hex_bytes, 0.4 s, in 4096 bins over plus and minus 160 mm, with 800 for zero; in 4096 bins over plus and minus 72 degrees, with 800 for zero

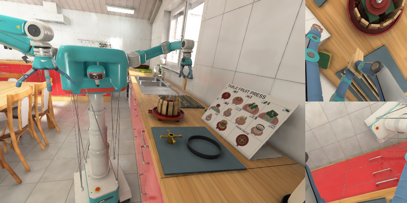R -432 170 598, 0 100 -1, 80 0 59, 126, tips 0 -95 108, 95 0 109, 0 95 109, -93 0 110. L 243 139 1010, 5 99 -12, -95 1 -32, 2, tips 0 6 123, 77 0 121, 0 -9 123, -77 0 121. Base. Camera 416, 3 32 95, 100 -8 0

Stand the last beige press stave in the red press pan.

800800800800800800000800800800800800800800800800800800800C8BAE476D774807BF0FFF800800800800800800800800800800800800800800800
